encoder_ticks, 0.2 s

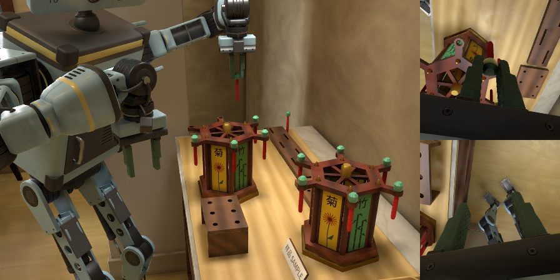R joints 109 50 -76 121 95 -102 99, 411 -218 266, 0 -1 -100, -48 -88 1, 52. L joints 132 64 -88 117 -72 105 -1, 399 310 351, 0 1 -100, 84 54 0, 18. Torso joints 454. Base. Camera 936 -855 683, -44 80 -40, 88 47 -3
3287,2622,1184,3419,3133,890,3174,52,3546,2773,1051,3381,1229,3238,2033,18,454,0,0,2048

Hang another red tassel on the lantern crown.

3282,2623,1182,3419,3130,893,3173,52,3544,2708,1060,3432,1263,3206,2148,13,455,0,0,2048
